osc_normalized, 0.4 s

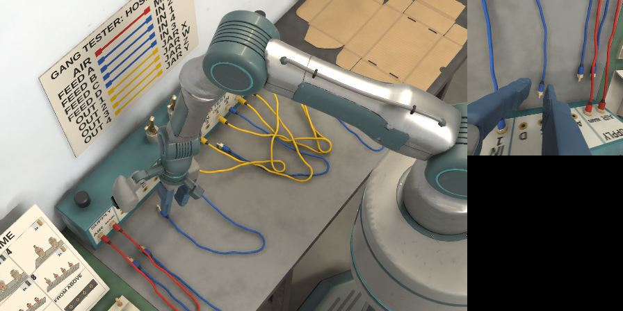R 553 253 64, 6 23 -97, 27 93 24, 26. Camera -46 659 1502, 34 -37 -87, -77 -64 -3

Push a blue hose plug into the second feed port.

[0.040, 0.081, -0.267, -0.005, -0.003, 0.137, 0.56]
